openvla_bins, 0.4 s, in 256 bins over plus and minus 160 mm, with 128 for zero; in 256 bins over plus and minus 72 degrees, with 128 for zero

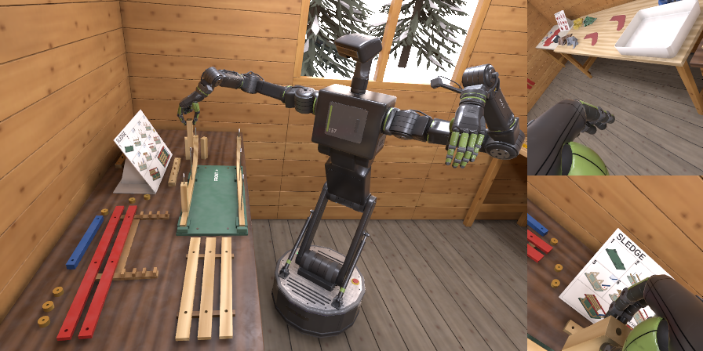R -325 -235 1408, -7 87 49, -99 0 -15, 19, tips 13 30 124, 23 64 125, 6 64 126, -10 43 56, -22 42 51. L 521 -60 896, -8 88 47, 42 -40 81, 96, tips 15 12 123, 21 -106 124, 4 -106 125, -13 -107 122, -28 -104 102. Base. Camera 831, 7 -87 -48

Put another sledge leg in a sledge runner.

128 134 131 128 128 128 12 129 127 128 128 128 128 128 128 128 128 128 128 128 128 128 128 128 128 128 128 128 255 128 128 128 128 128 128 128 128 128 128 128 128 128 128 128 128 128 128
